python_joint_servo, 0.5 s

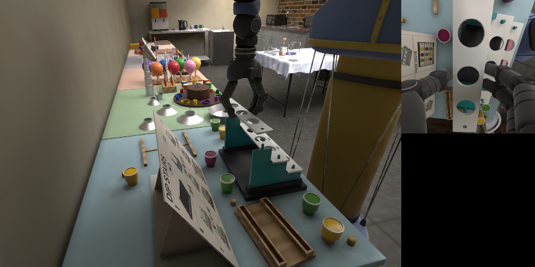R joints 91 38 -107 122 -76 -8 15, 593 -148 244, -2 0 -100, -93 37 2, 49, tips 0 -36 176, 15 35 178, -15 35 178. Torso joints 875. Base. Camera 1147 303 543, -56 -68 -47, -76 65 -3
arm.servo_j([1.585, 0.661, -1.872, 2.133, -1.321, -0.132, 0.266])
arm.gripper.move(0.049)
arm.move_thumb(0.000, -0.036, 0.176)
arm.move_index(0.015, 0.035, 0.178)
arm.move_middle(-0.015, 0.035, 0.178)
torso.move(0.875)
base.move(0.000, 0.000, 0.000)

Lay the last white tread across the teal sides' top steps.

arm.servo_j([1.606, 0.608, -1.976, 2.123, -1.231, -0.158, 0.382])
arm.gripper.move(0.034)
arm.move_thumb(0.000, -0.027, 0.174)
arm.move_index(0.015, 0.027, 0.176)
arm.move_middle(-0.015, 0.028, 0.176)
